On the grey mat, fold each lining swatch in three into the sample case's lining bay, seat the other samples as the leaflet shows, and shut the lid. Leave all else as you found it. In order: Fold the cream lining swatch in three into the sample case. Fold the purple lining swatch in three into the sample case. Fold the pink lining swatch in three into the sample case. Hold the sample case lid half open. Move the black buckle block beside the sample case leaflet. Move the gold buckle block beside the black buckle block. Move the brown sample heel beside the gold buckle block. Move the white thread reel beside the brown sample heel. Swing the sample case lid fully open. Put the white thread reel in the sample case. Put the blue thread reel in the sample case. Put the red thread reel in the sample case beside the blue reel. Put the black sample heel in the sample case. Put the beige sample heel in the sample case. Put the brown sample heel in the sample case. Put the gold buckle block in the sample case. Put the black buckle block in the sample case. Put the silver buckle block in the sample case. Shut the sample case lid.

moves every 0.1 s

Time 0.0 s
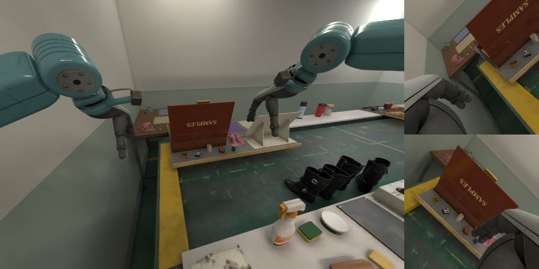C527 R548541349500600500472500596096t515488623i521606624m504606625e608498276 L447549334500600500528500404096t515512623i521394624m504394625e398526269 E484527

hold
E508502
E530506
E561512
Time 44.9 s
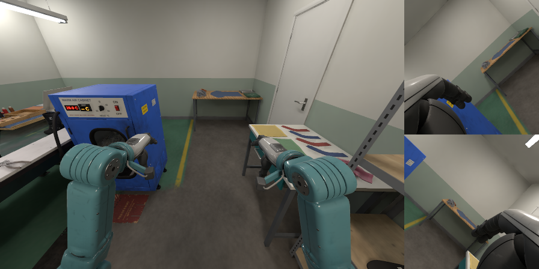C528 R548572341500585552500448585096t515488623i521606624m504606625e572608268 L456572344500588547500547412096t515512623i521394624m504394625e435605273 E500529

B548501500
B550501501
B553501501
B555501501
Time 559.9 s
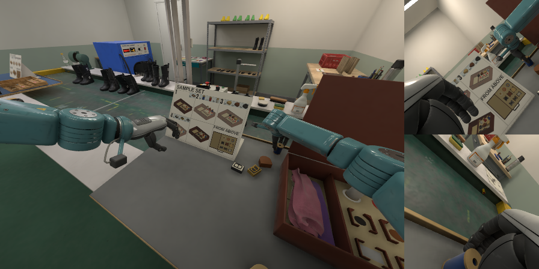C537 R595612375514599495581491558028t515527624i521569625m504571625e595558294 L474571335528591531438542434041t515481624i521425625m504425625e389508270 E500537

Rt500498500i500501500m500496500
Rt500502500i500497500m500499500
Rt501509498i499493498m500498499
Rt501513497i500492498
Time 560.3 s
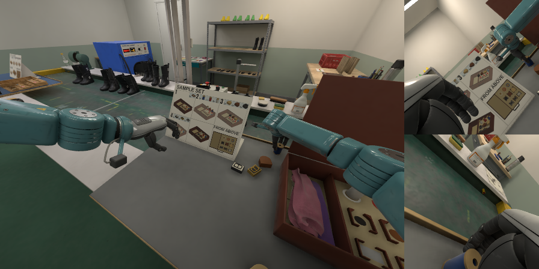C537 R595612375514599495581491558026t515527624i521568625m504570625e595558294 L474571335528591531438542434041t515481624i521425625m504425625e389508270 E500537

Rt501510498i500495499
Rt501510498i500494499m500497500
hold
Ri499492498m500496499
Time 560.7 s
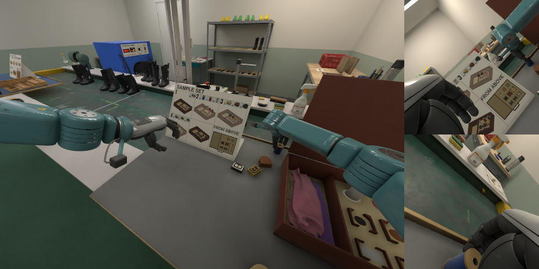C537 R595612375514599495581491558025t515528624i521568625m504570625e595558294 L474571335528591531438542434041t515481624i521425625m504425625e389508270 E500537

Rt501511497m500495499
hold
hold
hold
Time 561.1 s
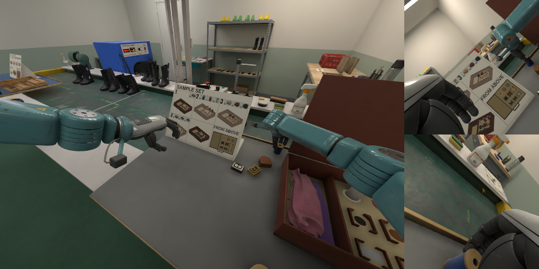C537 R595612375514599495581491558025t515528624i521567625m504569625e595558294 L474571335528591531438542434041t515481624i521425625m504425625e389508270 E500537

R500496500
R500492500
R500490500e502492501
R499489500
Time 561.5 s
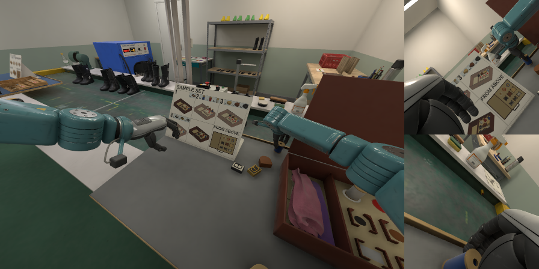C537 R595608375514599495581491558025t515528624i521567625m504569625e595556294 L474571335528591531438542434041t515481624i521425625m504425625e389508270 E500537

R499489500
R499489500
R498489500
R497489500
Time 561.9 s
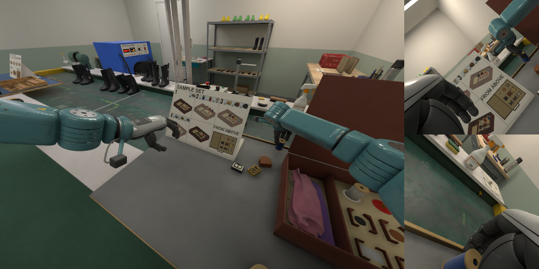C537 R594603375514599495581491558025t515528624i521567625m504569625e596553294 L474571335528591531438542434041t515481624i521425625m504425625e389508270 E500537

R497489500500497500500
R496489500500494500500
R495490499500492500500
R493491498500490500500
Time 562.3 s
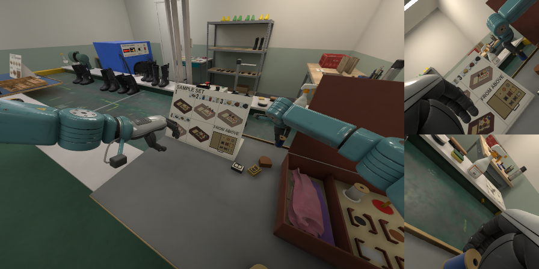C537 R592599374515599497575491565025t515528624i521567625m504569625e598552293 L474571335528591531438542434041t515481624i521425625m504425625e389508270 E500537

R491491498500488500500
R490491498500488501500
R489491497500489501500
R489492496500490500500
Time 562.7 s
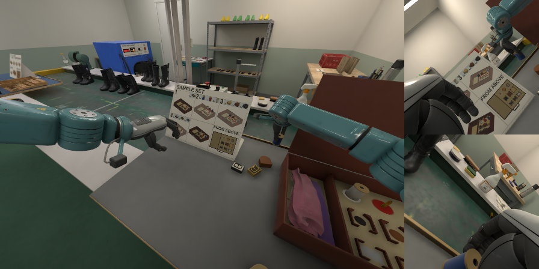C537 R588595373515599499563491577025t515528624i521567625m504569625e602551291 L474571335528591531438542434041t515481624i521425625m504425625e389508270 E500537

R486492495500491500500
R485492494500492500500
R484493492500492500500e506494496
R484493490500491500500
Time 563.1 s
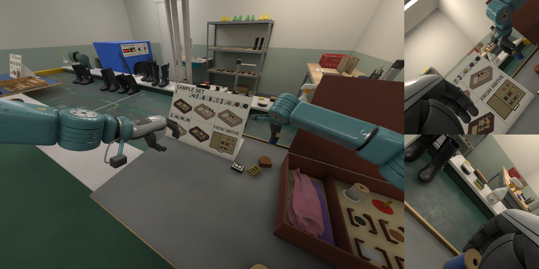C537 R581592370515599502552491585025t515528624i521567625m504569625e605549289 L474571335528591531438542434041t515481624i521425625m504425625e389508270 E500537

R486493487499492500500
R488492484499495500500
R489491479
R488490475
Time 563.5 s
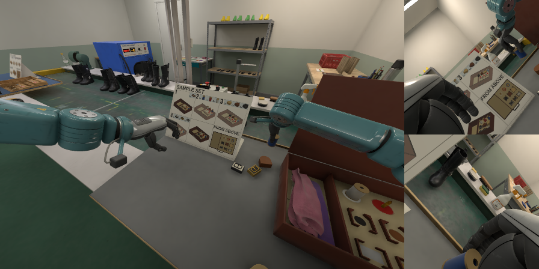C537 R576588362515599502547491588025t515528624i521567625m504569625e608548287 L474571335528591531438542434041t515481624i521425625m504425625e389508270 E500537

R487489471500501501500t500512497i500492498
R488489469t500513496i500491498m500495498
R488490469500501500500t501515496i500490498
R490491471e505494496
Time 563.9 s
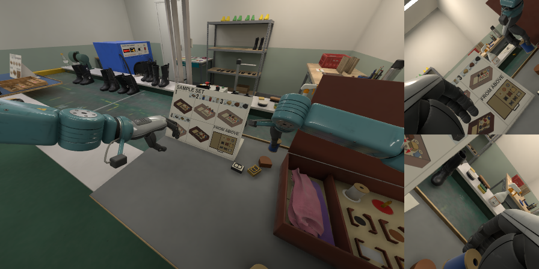C537 R571584349514599503548490587025t515528624i521567625m504569625e611547284 L474571335528591531438542434041t515481624i521425625m504425625e389508270 E500537

R493492476499501500500
R497494480499502500500
R502496484499503500500
R508497485499504500500
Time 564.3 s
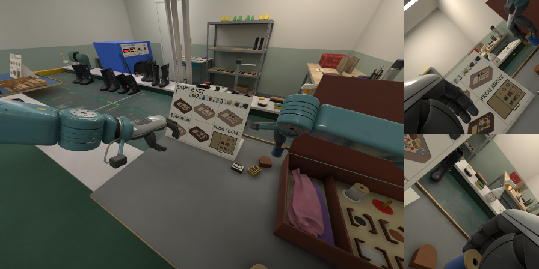C537 R570581341515599502551491586025t515528624i521567625m504569625e613545283 L474571335528591531438542434041t515481624i521425625m504425625e389508270 E500537

R517497483499505500500
R524497481500506500500
R531498478500506500500
R535498476500505500500
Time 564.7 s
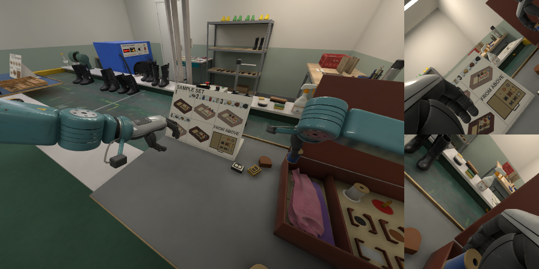C537 R582580332515599501558491581025t515528624i521567625m504569625e621545275 L474571335528591531438542434041t515481624i521425625m504425625e389508270 E500537

R539498474499505500500
R541499473499505500500
R542499474500505500500
R543499474500505500500
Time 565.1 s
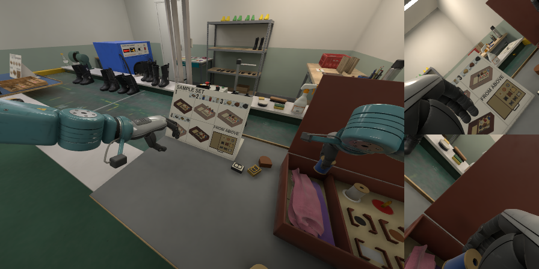C537 R599580321514599500563491577025t515528624i521567625m504569625e631544257 L474571335528591531438542434041t515481624i521425625m504425625e389508270 E500537

R543499475499505500500
R541499477499505499500
R539499479500505499500
R536500480500504500500
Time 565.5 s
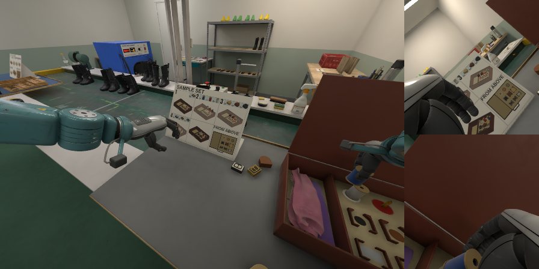C537 R617579311515599498569491572024t515528624i521567625m504569625e636542237 L474571335528591531438542434041t515481624i521425625m504425625e389508270 E500537

R534500482500504500500
R532500485500504500500
R531502487500504500500e500499473
R531503487500504500500
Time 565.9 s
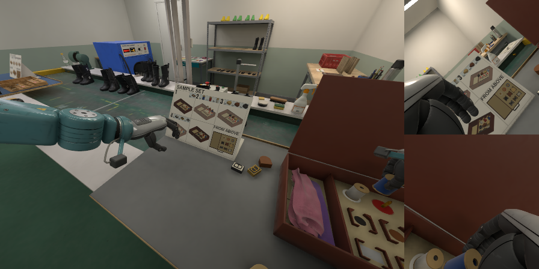C537 R631580304514599497573492568024t515528624i521567625m504569625e637540223 L474571335528591531438542434041t515481624i521425625m504425625e389508270 E500537

R530503489500504500500
R529504490500503499500
R528504491500503499500
R528504491500503500500
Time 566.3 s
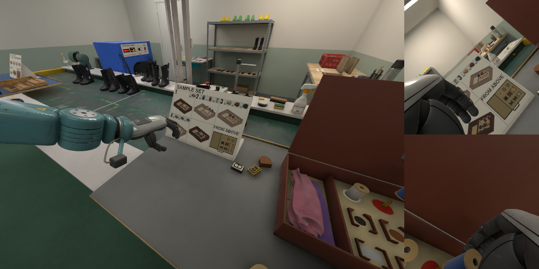C537 R643582300514599496576491564024t515528624i521567625m504569625e636539215 L474571335528591531438542434041t515481624i521425625m504425625e389508270 E500537

R527505492500503500500
R525505493500503500500
R524505494500503500500
R523505495500503500500
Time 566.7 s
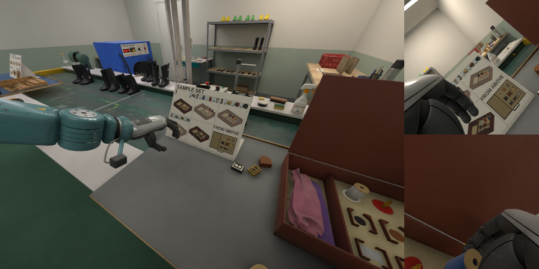C537 R654584297514599495579492561024t515528624i521567625m504569625e635538211 L474571335528591531438542434041t515481624i521425625m504425625e389508270 E500537

R522505495e499503495
R521504495501502499500
R519504496501502499500
R517504497500502500500
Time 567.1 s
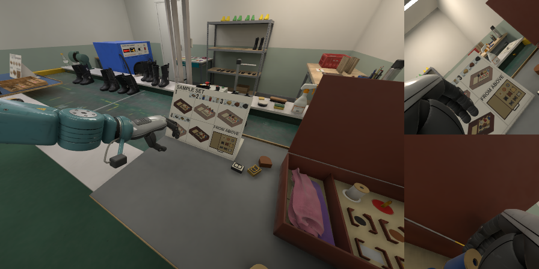C537 R663586295514599496581491559024t515528624i521567625m504569625e635538209 L474571335528591531438542434041t515481624i521425625m504425625e389508270 E500537

R510502498
hold
R500500500
hold
Rt503515496i499490497m501495498
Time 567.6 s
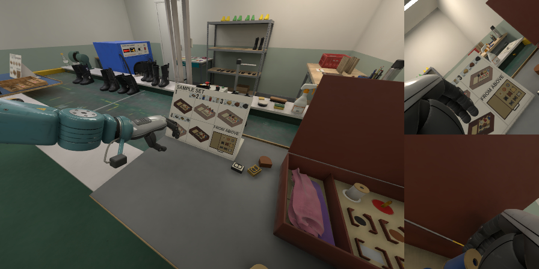C537 R665586295514599496581491558024t515528624i521567625m504569625e635538209 L474571335528591531438542434041t515481624i521425625m504425625e389508270 E500537

R500502500
R500504500
R500506500
R500506500
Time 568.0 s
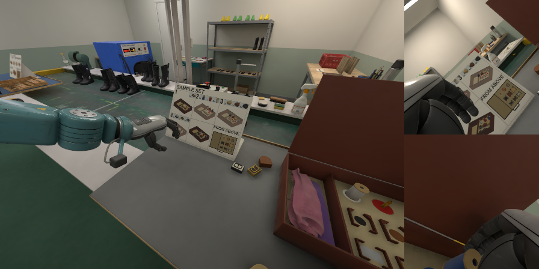C537 R665588295514599496581491558024t516528624i521567625m504569625e635538209 L474571335528591531438542434041t515481624i521425625m504425625e389508270 E500537

R500506499
R500506499
R500505500
R500505500
